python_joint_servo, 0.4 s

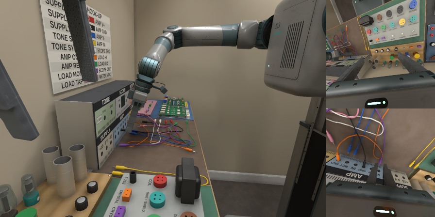R joints 91 21 -115 101 -113 61 -100, 645 -49 84, 30 6 -95, -18 98 0, 20. L joints 122 58 -125 91 -57 73 -162, 616 385 314, 3 -33 -94, 9 94 -33, 128. Torso joints 761. Base. Camera 463 610 367, 6 -96 -28, -100 -8 3
right.servo_j([1.593, 0.359, -2.003, 1.764, -1.980, 1.067, -1.750])
right.gripper.move(0.020)
left.servo_j([2.136, 1.015, -2.190, 1.587, -0.986, 1.277, -2.824])
left.gripper.move(0.128)
torso.move(0.761)
base.move(0.000, 0.000, 0.000)

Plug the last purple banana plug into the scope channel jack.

right.servo_j([1.557, 0.346, -2.011, 1.723, -2.013, 1.052, -1.728])
left.servo_j([2.136, 1.015, -2.190, 1.586, -0.986, 1.278, -2.824])
